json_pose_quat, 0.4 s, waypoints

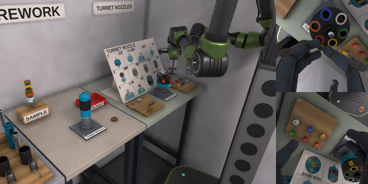R 273 -277 143, 0 0 -100, -36 93 0, 88, tips 0 -53 145, 12 52 147, -12 52 147. L 337 -140 149, 0 1 -100, 44 -90 -1, 3, tips 0 10 145, 12 -12 147, -12 -8 145. Base. Camera -11 961 602, 39 -80 -46, -88 -47 6
{"right": {"position": [0.273, -0.277, 0.143], "rotation": [0.001, -0.185, 0.983, 0.002], "gripper": 0.088, "thumb": [0.000, -0.053, 0.145], "index": [0.012, 0.052, 0.147], "middle": [-0.012, 0.052, 0.147]}, "left": {"position": [0.337, -0.140, 0.149], "rotation": [0.003, -0.974, -0.225, -0.003], "gripper": 0.003, "thumb": [0.000, 0.010, 0.145], "index": [0.012, -0.012, 0.147], "middle": [-0.012, -0.008, 0.145]}, "base": [0.000, 0.000, 0.000]}

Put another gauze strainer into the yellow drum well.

{"left": {"position": [0.347, -0.165, 0.144], "rotation": [0.000, -0.974, -0.228, 0.000], "gripper": 0.000, "thumb": [0.000, 0.008, 0.144], "index": [0.012, -0.007, 0.145], "middle": [-0.012, -0.008, 0.146]}}
